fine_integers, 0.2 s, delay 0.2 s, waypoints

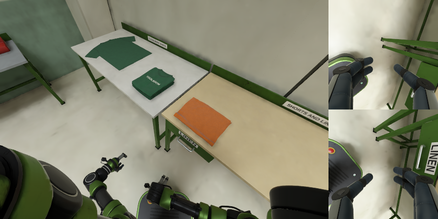R 231 21 746, 56 -22 -80, 73 -32 60, 45, tips 0 -32 145, 12 30 147, -12 30 146. L 344 308 747, 47 -22 -85, 75 -41 52, 45, tips 0 32 145, 12 -31 147, -12 -31 147. Base. Head 4 53. Camera 105 6 1678, 60 5 -80, 8 -100 0
23057,2132,74581,21432,14175,4894,4504,0,-3187,14538,1151,3033,14656,-1151,3021,14640,34424,30846,74747,22809,13649,4223,4539,0,3191,14531,1151,-3059,14668,-1151,-3058,14686,0,0,0,773,9212

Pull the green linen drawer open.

26073,1112,74834,21167,13575,4617,4564,0,-3158,14511,1152,3008,14655,-1152,2996,14640,36708,31005,75714,23974,11740,4450,4585,0,3246,14544,1151,-3081,14668,-1152,-3122,14700,-60,20,7,774,9212
